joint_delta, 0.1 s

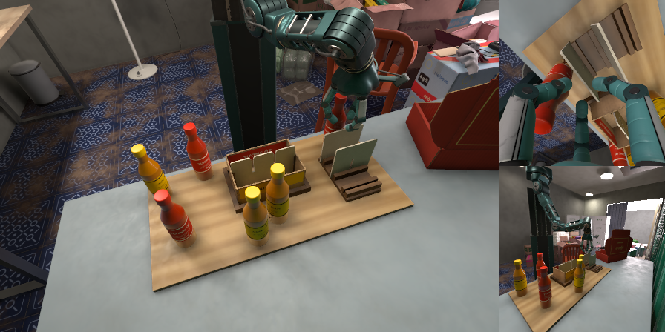R joints -36 24 81 41 -109 91, 376 298 963, 0 -1 -100, 74 -67 1, 33, tips 0 -24 152, 22 13 153, -22 13 152. Torso joints 826. Base. Camera 913 137 1398, -65 -12 -75, -8 99 -8

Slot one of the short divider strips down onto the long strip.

R494501488501501477499t500500500i500500500m499500500 B500500500
